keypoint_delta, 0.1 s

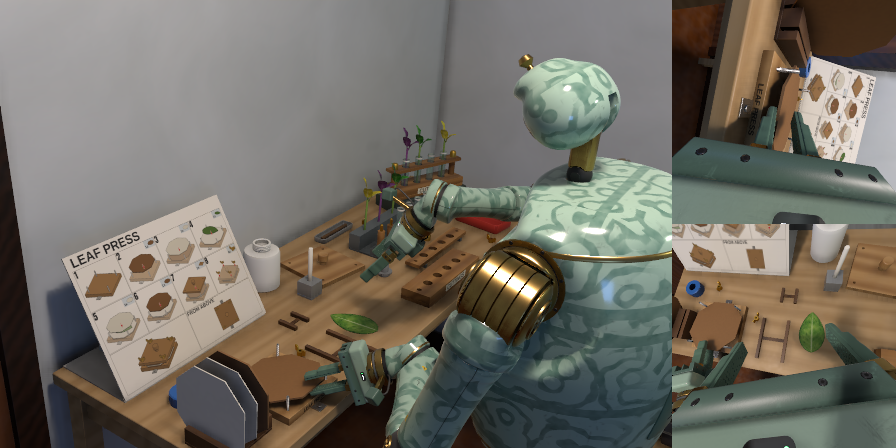R 109 739 1421, -61 78 16, 26 0 97, 110. L -7 891 1200, -91 39 13, -35 -91 23, 22. Base. Camera 1759, 2 42 91, 100 -4 0

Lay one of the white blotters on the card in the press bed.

R500500500 L502496498503512498507510496 B500500500
